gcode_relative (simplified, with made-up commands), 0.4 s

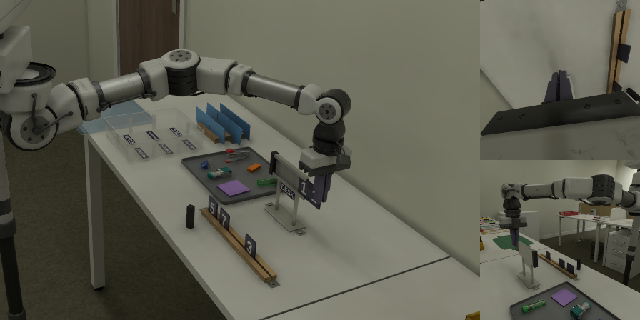R 887 2 135, 1 0 -100, -90 -43 -1, 3. Camera 571 -1238 846, 9 89 -45, 100 -7 7

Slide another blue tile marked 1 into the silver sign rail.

G91 G1 X-4.2 Y9.1 Z0.6 A0.0 B0.0 C0.0 S0.0
